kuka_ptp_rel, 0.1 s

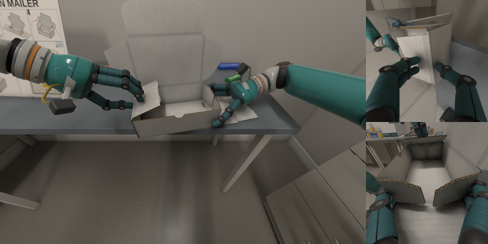R joints 48 24 -17 50 103 -89 -9, 490 -71 787, -20 93 -32, 98 20 -1, 126, tips 0 -79 143, 12 84 140, -12 80 143. L joints 30 56 -31 116 73 -48 -44, 445 125 842, 33 -68 -65, 6 71 -70, 30, tips 0 25 145, 12 -21 146, -12 -23 146. Torso joints 466. Base. Head 0 45. Camera 189 0 1018, 71 0 -71, 0 -100 0

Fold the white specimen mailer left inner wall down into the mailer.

R: PTP_REL {A1 -0.23, A2 -0.04, A3 -0.03, A4 0.48, A5 -0.06, A6 0.17, A7 0.25}
R: GRIP(119.0)
R: SET_thumb({thumb_x 0.0, thumb_y 4.4, thumb_z 1.2})
R: SET_index({index_x 0.0, index_y -3.9, index_z 1.3})
R: SET_middle({middle_x 0.0, middle_y -3.7, middle_z 1.2})
L: PTP_REL {A1 0.09, A2 -0.16, A3 -0.10, A4 -0.03, A5 -0.19, A6 -0.04, A7 0.14}
L: GRIP(37.2)
L: SET_index({index_x 0.0, index_y -1.8, index_z -0.2})
